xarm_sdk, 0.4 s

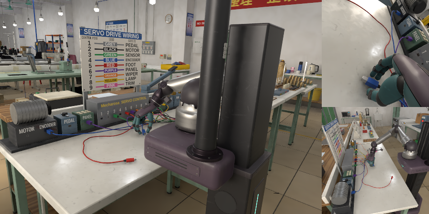R 422 -118 19, -1 0 -100, 51 86 0, 26, tips 15 26 124, 24 67 125, 7 67 125, -10 40 66, -21 39 59. Base. Camera -305 611 403, 63 -74 -25, -75 -66 4
arm.set_servo_cartesian([422.1, -117.9, 18.7, 179.9, -0.5, 149.6])
arm.set_gripper_position(228)
arm.move_thumb(15.0, 26.3, 124.2)
arm.move_index(23.5, 66.7, 125.3)
arm.move_middle(6.8, 67.4, 124.9)
arm.move_ring(-9.8, 39.9, 65.7)
arm.move_little(-21.0, 39.1, 59.3)
base.move(0.0, 0.0, 0.0)

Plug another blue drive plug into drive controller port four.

arm.set_servo_cartesian([421.7, -117.6, 18.2, 180.0, -0.5, 149.6])
arm.set_gripper_position(98)
arm.move_thumb(15.0, 34.3, 124.2)
arm.move_index(23.5, 60.7, 125.4)
arm.move_middle(5.8, 62.3, 124.9)
arm.move_little(-21.6, 39.1, 58.9)
base.move(0.0, 0.1, 0.0)
